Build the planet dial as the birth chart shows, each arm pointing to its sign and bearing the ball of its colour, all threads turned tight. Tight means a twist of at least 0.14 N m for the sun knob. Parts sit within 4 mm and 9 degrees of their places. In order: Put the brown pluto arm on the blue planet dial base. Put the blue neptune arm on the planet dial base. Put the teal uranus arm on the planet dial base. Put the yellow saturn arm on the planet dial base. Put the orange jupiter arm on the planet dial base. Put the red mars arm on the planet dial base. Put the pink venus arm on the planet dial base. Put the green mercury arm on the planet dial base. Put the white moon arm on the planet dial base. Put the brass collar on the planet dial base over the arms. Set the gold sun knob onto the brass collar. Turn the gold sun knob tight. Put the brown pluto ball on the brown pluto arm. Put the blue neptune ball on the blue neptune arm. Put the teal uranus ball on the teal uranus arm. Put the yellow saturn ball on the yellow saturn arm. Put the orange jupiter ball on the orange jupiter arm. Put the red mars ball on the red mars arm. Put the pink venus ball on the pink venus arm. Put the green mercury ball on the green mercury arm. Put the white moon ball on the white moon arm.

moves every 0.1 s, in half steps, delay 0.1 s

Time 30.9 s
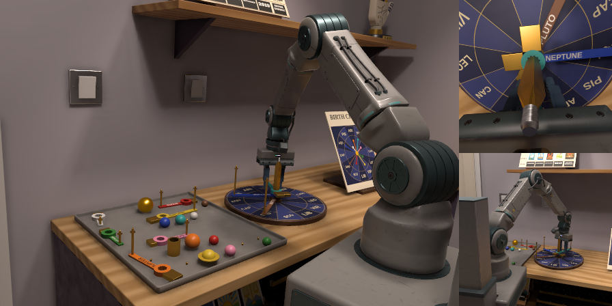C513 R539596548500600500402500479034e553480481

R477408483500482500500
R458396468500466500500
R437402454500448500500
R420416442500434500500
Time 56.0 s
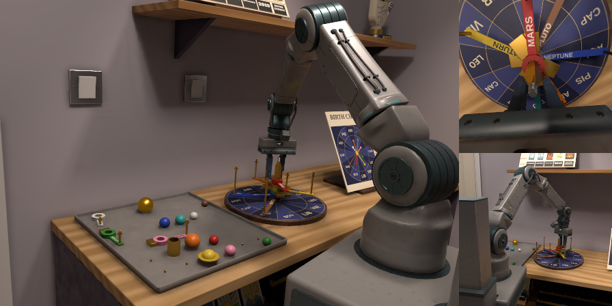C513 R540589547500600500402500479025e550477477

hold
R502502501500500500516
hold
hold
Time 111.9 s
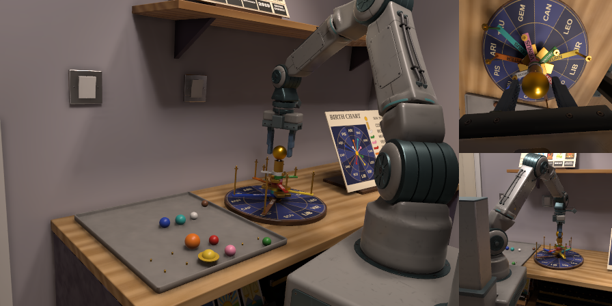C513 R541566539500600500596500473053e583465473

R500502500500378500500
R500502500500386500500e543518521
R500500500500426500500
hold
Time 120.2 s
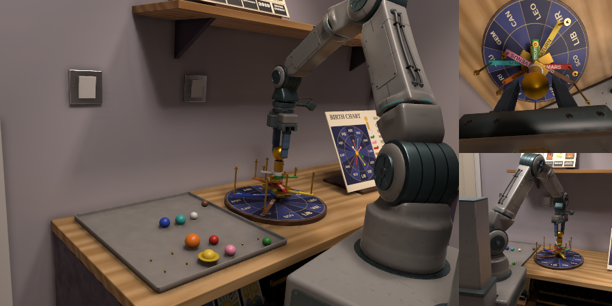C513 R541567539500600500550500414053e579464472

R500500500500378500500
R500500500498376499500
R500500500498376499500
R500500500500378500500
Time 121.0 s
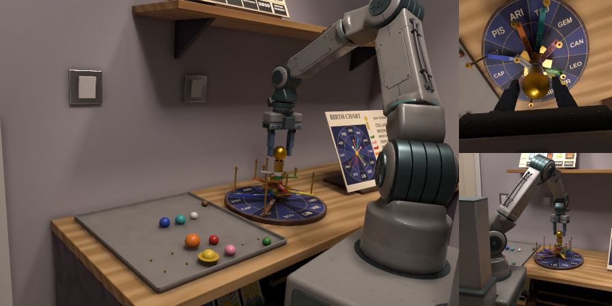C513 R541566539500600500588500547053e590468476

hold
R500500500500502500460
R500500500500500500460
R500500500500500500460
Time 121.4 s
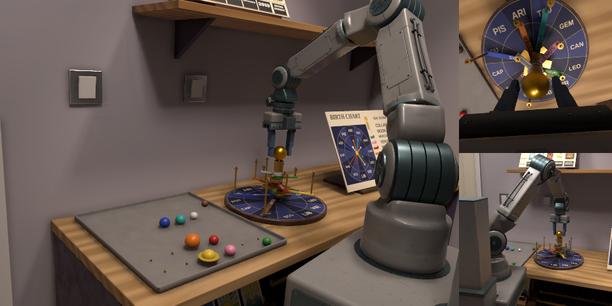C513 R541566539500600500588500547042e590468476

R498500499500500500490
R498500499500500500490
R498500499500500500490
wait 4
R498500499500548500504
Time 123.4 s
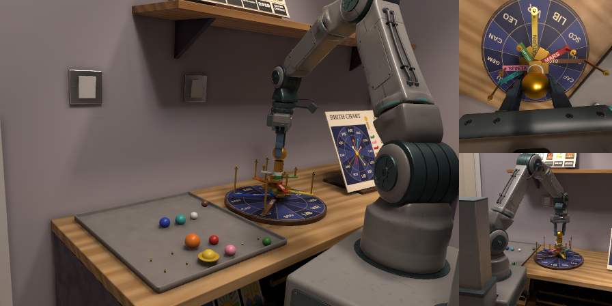C513 R541567539500600500456500410042e571463469

R501500498500622500500
R501500498500622500500
R501500498498622499500
R499500497498624499500e479500493
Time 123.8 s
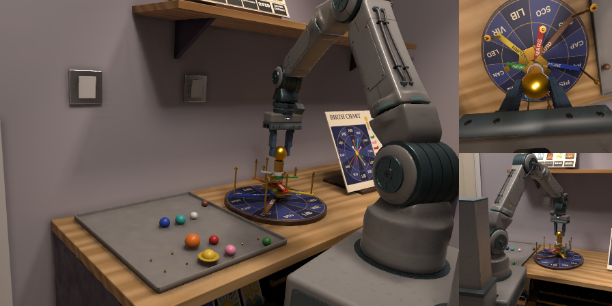C513 R541567539500600500403500476042e566463466

R499500497498624499500
R499500497500622500500
R499500497500622500500
R499500497500622500500
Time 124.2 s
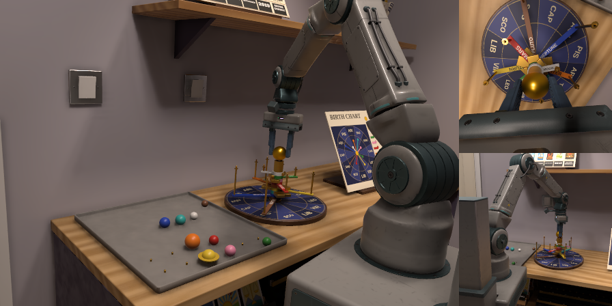C513 R541567539500600500413500550042e562463465

R497500496498622499500
R496500498497622501500
R496500498499622502500
R496500498500624500500
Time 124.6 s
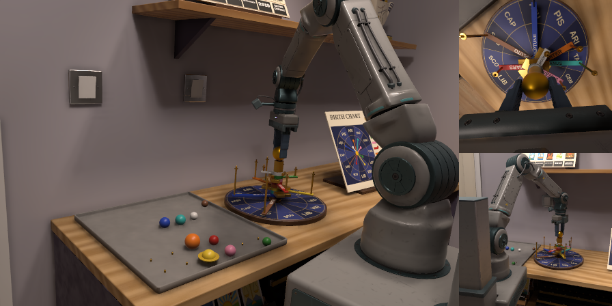C513 R542567539500600500493500600042e555465463

R498500499498624499500
R498500499498622499500
R498500499497622501500
R496500498499622502500
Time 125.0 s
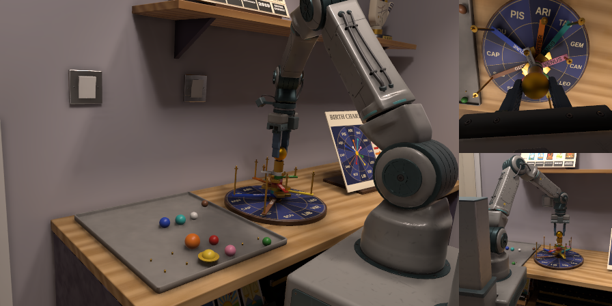C513 R542567539500600500572500569042e547467461

R496500498500614500500
R498500499500574500500
R498500499500530500500
hold
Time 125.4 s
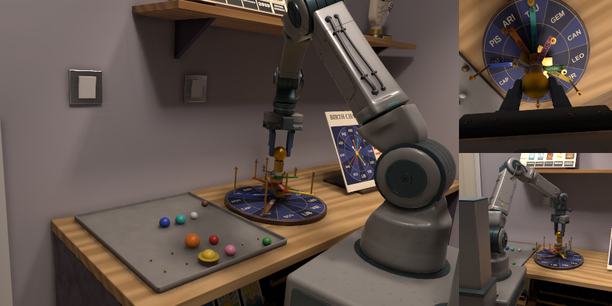C513 R542567539500600501598500521042e542469459

hold
R498500499499498502511
hold
hold
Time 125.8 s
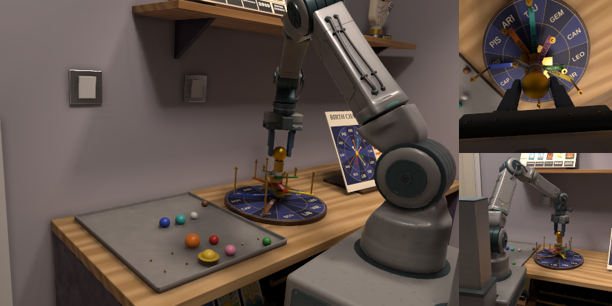C513 R541567539499600500598500521053e543469460

R502500501
hold
hold
hold
R500500500501452498500
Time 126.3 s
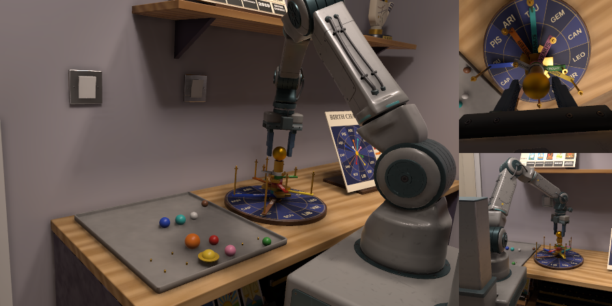C513 R541567539499600500598501521053e543469460

R500500500501404498500
R502498501500380500500
R503500499500378500500
R500500500500378500500
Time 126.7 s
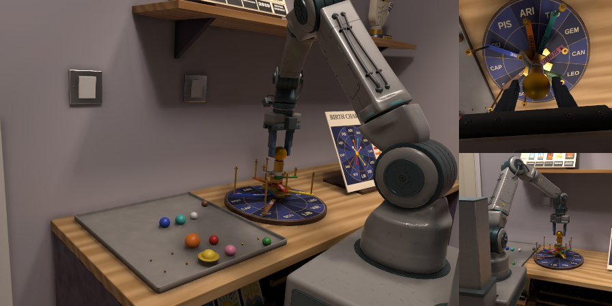C513 R542567539500600500565500576053e549466461

R498500499502378501500
R500498500502376501500
R501498498500376500500
R500500500500378500500
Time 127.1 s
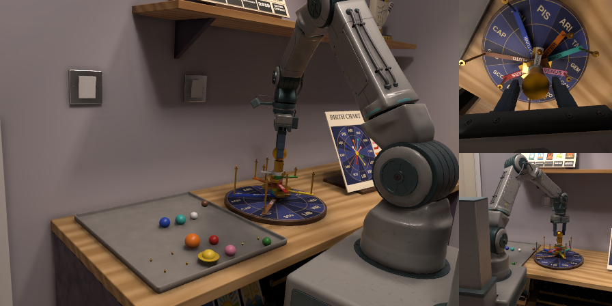C513 R541567539500600500483500599053e556464463

R499500502500378500500
R500500500500378500500
R500500500500376500500
R500500500500376500500
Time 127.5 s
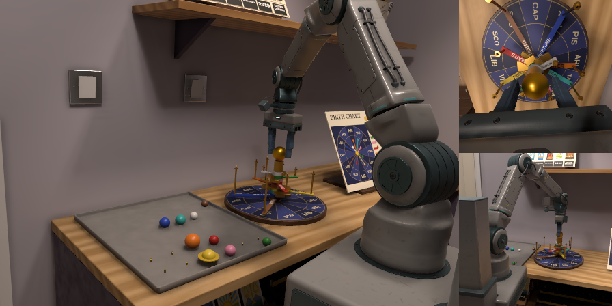C513 R541567539500600500414500550053e561463465

R500500500500378500500
R501500498500378500500
R501500498500378500500
R500500500500378500500
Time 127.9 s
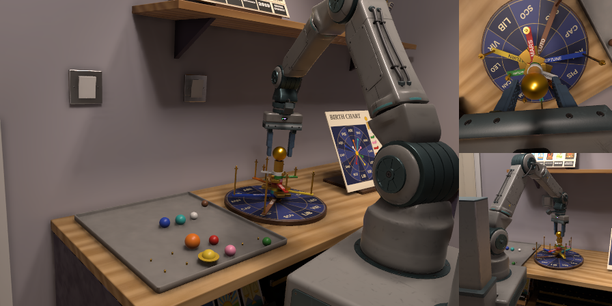C513 R541567539500600500406500466053e567463467

R500500500500378500500e534502512
R500500500500376500500
R502500501500378500500
R500500500500378500500
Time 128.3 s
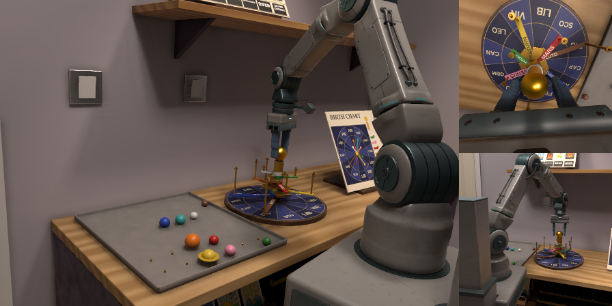C513 R541567539500600500466500406053e574464469

R500500500500378500500
R502500501500378500500
R502500501500378500500
R500500500500376500500
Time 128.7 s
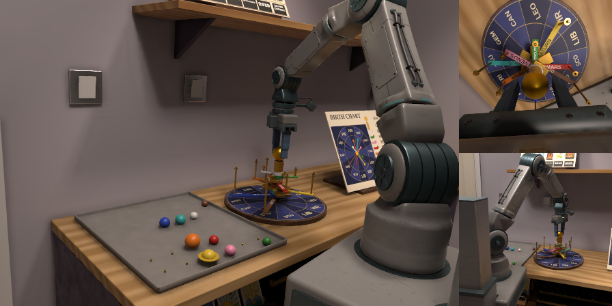C513 R541567539500600500550500413053e579464472

R500500500500376500500
R501500498500378500500
R500500500498378499500
R500500500498378499500
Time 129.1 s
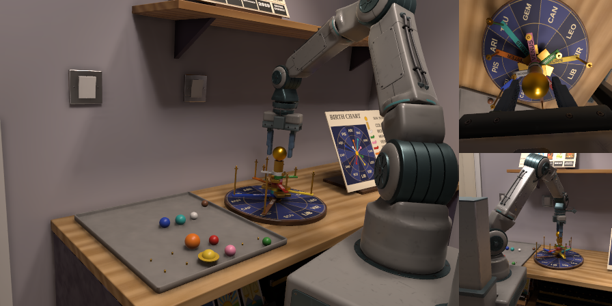C513 R541567539500600500599500483053e585466474

R497500501500384500500
R500502500500426500500
R501500498500470500500
R498500499
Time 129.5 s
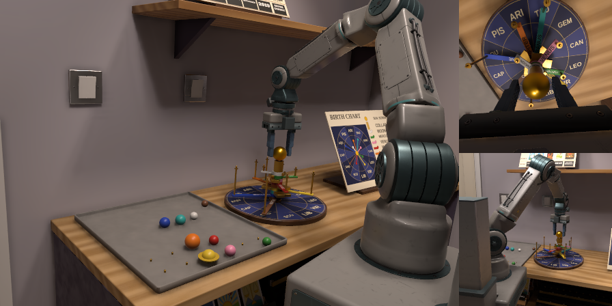C513 R541567539500600500588499547053e589468476

hold
R500500500499502502460
R500500500499500502460
R498500499500500500460
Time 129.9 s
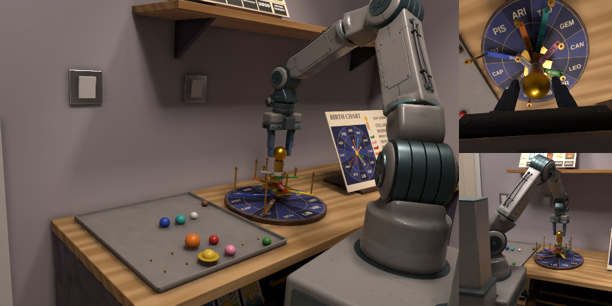C513 R541567539500600500588500547042e590468477

R498500499500500500490
R498500499500500500490
R498500499500500500490
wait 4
R498500499500550500504
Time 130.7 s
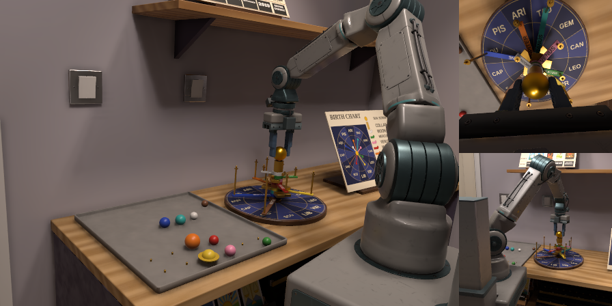C513 R541567539500600500588500547042e590468477

R498500499500598500500
R498500499500622500500
R498500499502622501500
R498500499502624501500
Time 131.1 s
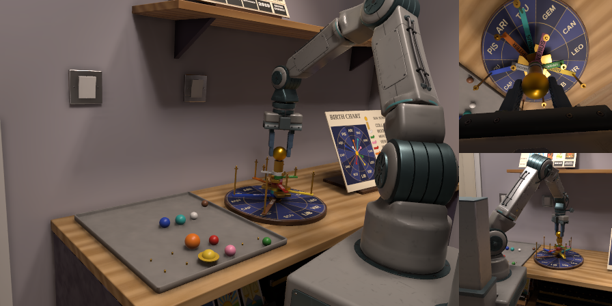C513 R541567539500600500599500484042e584466474

R500500500500624500500
R500498500500624500500
R500498500500622500500
R500498500500622500500
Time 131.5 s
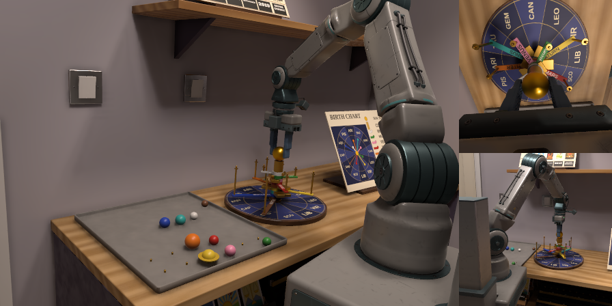C513 R541567539500600500550500414042e577464471

R501498498500622500500
R501498498500624500500
R501498498500624500500
R501498498500624500500
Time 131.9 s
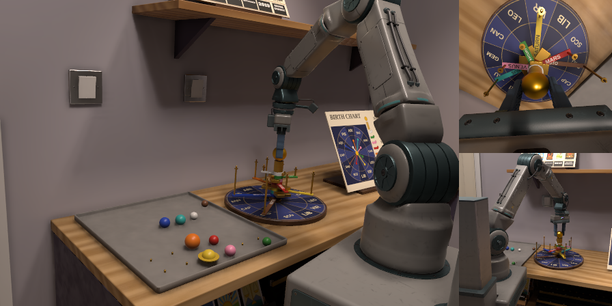C513 R541567539500600500466500406042e571463469

R501498498500622500500
R501498498498622499500e479500493
R501498498498622499500
R501498498498624499500
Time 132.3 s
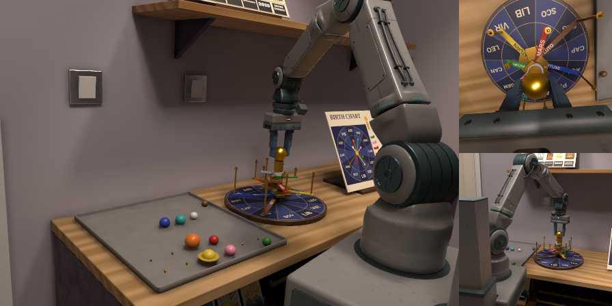C513 R541567539500600500406500466042e566463467

R499498497500624500500
R499498497500622500500
R499498497500622500500
R499498497498624499500
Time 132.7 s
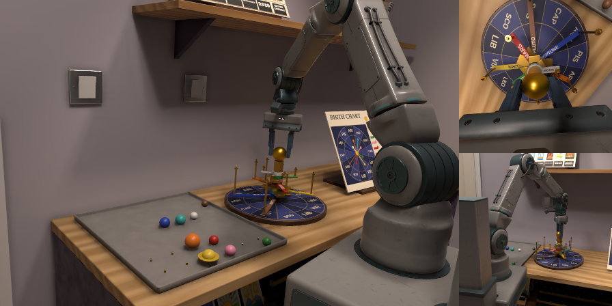C513 R541567539500600500413500550042e561464465

R499498497498624499500
R499498497500622500500
R499498497500622500500
R498498499497622501500
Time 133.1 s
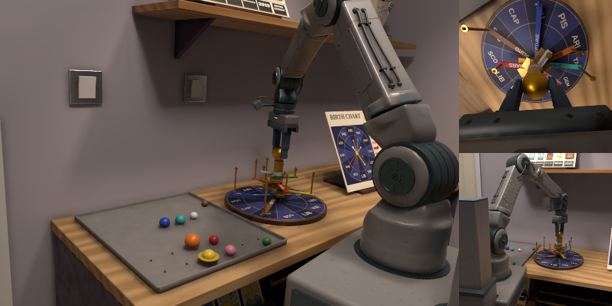C513 R542567539500600501483499599042e554465463

R498498499497624501500
R498500499497624501500
R498500499500618500504
R499500497500578500500
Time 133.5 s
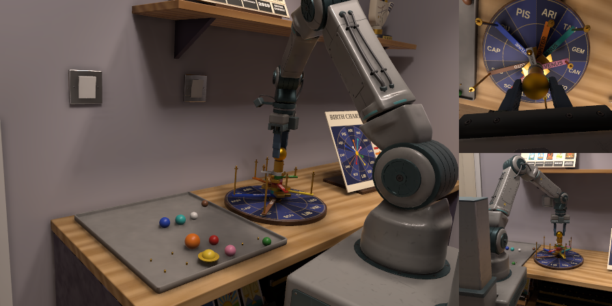C513 R541567539500600500564501577043e547467461

R502500497
R502500497498508499500
R502500497498502499504
hold
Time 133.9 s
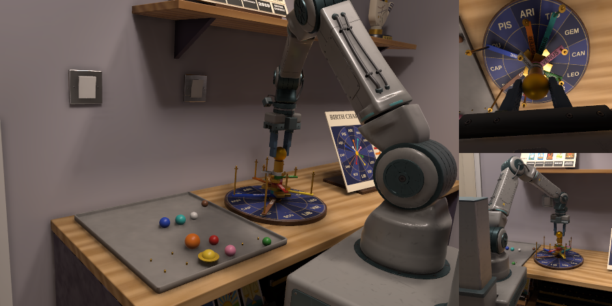C513 R541567539500600500580500560043e546467461

R502500497500500500500
hold
hold
R501500498498522499500
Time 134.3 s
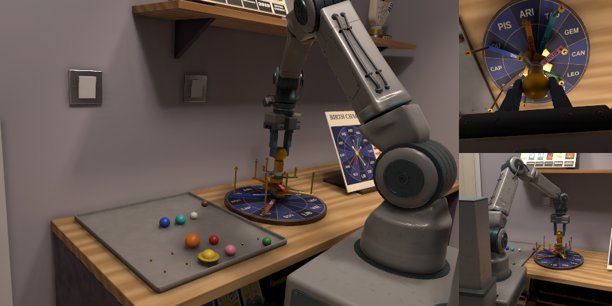C513 R541567539500600501580500560043e546467461

R501500498498542499500
R498500499500536500500
hold
hold
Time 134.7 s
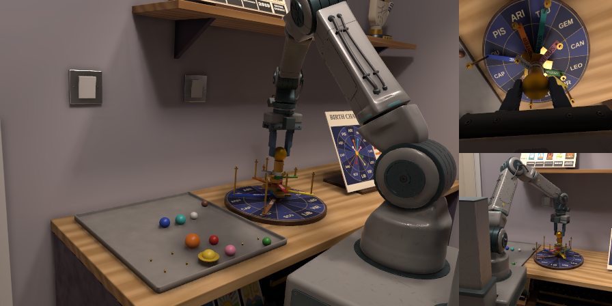C513 R541567539500600501591500542042e544468460

R499500497498500499504
hold
hold
R498500499500524500490
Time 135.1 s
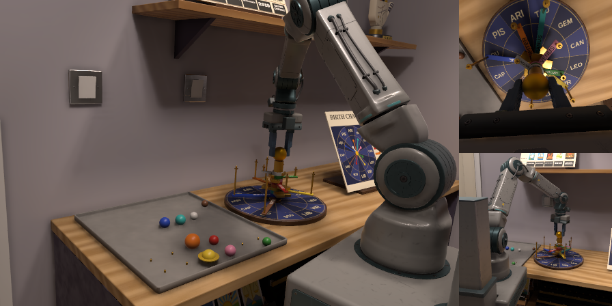C513 R541567539500600500591500542042e544468460

R498500499500542500500
R498500499500536500500
hold
hold
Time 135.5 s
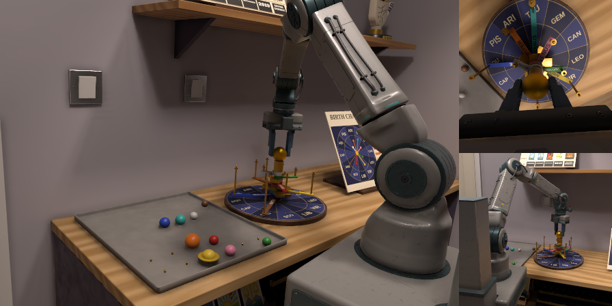C513 R542567539500600501597500523042e542469460

hold
R498500499499504502515
hold
R500500500500502500500
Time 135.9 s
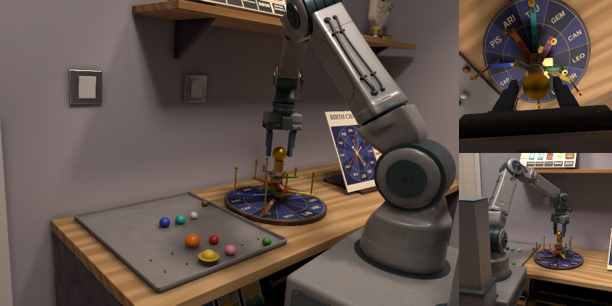C513 R541567539500600500598500522057e542469460

R503500499
hold
hold
hold
R500470500
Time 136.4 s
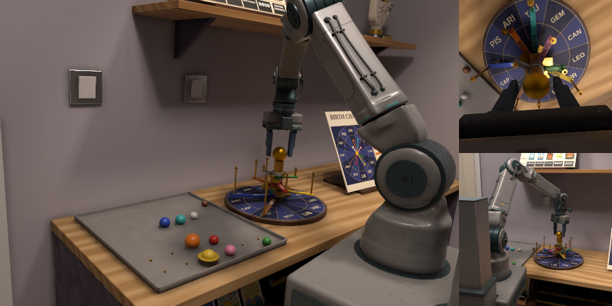C513 R541567539500600500598500522057e542469460

R497438498
R476416494500494500500
R449420485500482500500
R412452477500450500500
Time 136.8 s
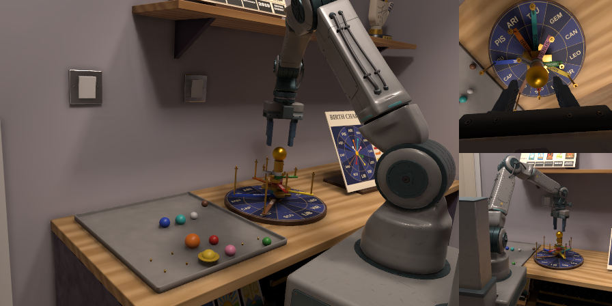C513 R538554538500600500597500525057e544465454

R386490467500418500500
R375524465500396500500
R379540467500390500500
R389554469500390500500
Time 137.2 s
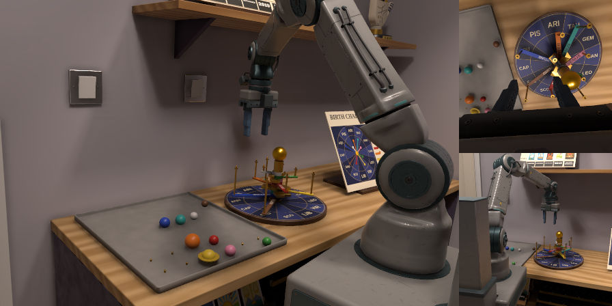C513 R515553532500600500566500575057e540466452

R398568473500390500500
R411584476500390500500
R424598481501392503500
R442612486501398503500
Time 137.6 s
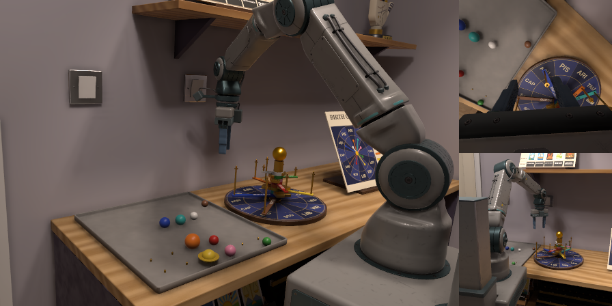C513 R495569526501600500494500600057e533474457

R457618490500410500500
R475604495500442500500
R489578496499474502500
R498542499501492503500
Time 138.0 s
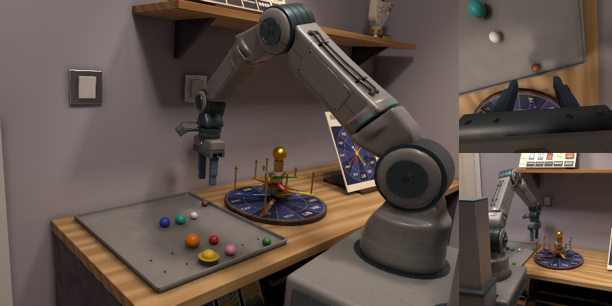C513 R487591524501600500444501583057e528483464

hold
R498500499
R499498497
R499500497500498500479
